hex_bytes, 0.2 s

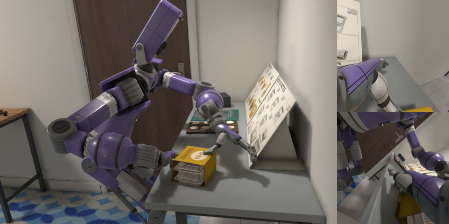R -33 551 945, 32 93 19, 27 -28 92, 0, tips 64 96 80, 23 80 104, 5 84 112, -13 79 106. L 167 468 873, -30 70 -64, -92 -4 39, 96, tips 16 36 106, 21 -129 107, 4 -130 108, -13 -131 105. Base. Camera 545, -3 30 95, 100 9 0

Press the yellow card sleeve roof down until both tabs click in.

800800800800800800FFF8008008008008008008008008008008008007FB8267FF800800800000800800800800800800800800800800800800800800800
